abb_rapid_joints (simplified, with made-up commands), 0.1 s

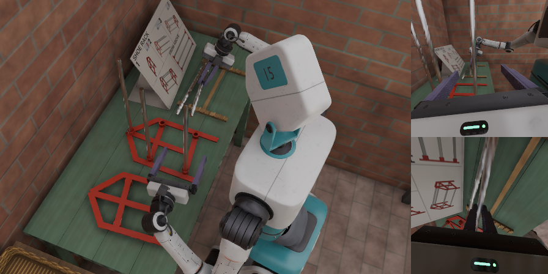R joints 37 59 -23 83 -95 86 77, 522 -384 81, 24 41 -88, -89 -27 -37, 15. L joints -3 17 8 134 -83 78 -40, 344 56 236, 20 -98 -7, -97 -21 13, 128. Torso joints 306. Base. Camera -41 686 1424, 25 -51 -82, -86 -50 5
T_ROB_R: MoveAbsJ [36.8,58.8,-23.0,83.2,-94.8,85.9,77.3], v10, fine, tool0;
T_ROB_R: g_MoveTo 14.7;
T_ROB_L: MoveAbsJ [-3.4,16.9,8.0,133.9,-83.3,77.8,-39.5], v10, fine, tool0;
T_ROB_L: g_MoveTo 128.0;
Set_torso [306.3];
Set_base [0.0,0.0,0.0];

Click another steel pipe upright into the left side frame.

T_ROB_R: MoveAbsJ [28.6,63.0,-16.8,95.0,-90.0,80.2,67.4], v500, fine, tool0;
T_ROB_R: g_MoveTo 0.0;
T_ROB_L: MoveAbsJ [-3.5,16.8,8.0,133.9,-83.3,77.8,-39.7], v10, fine, tool0;
